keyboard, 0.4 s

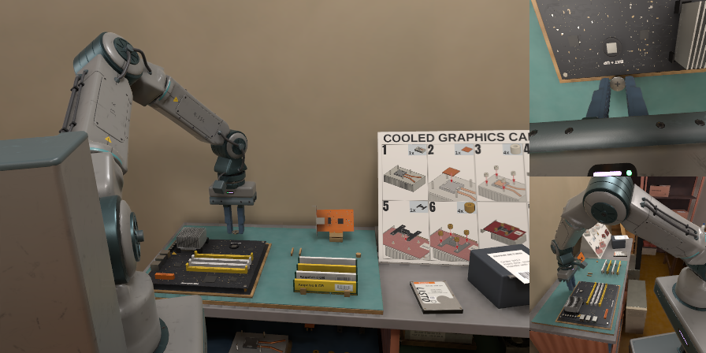R -102 486 1059, -1 100 0, -98 -1 18, 19. Base. Camera 547, -2 31 95, 100 6 0

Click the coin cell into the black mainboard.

> a3 f8 s31 x3
